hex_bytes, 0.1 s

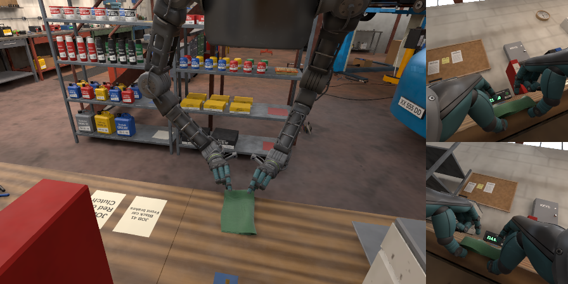R 71 525 648, 26 54 -80, -10 -81 -58, 29, tips 15 16 124, 15 77 125, 6 44 74, -10 40 66. L 136 523 635, -53 54 -66, 10 81 58, 30, tips 15 -15 124, 15 -77 125, 6 -44 74, -10 -40 66. Base. Camera 539, 1 47 88, 100 -3 0

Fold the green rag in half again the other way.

80C8207DE800800800BE48018158018007EE8008008008008008008008137E27D9800800800BD18007F0800800812800800800800800800800800800800
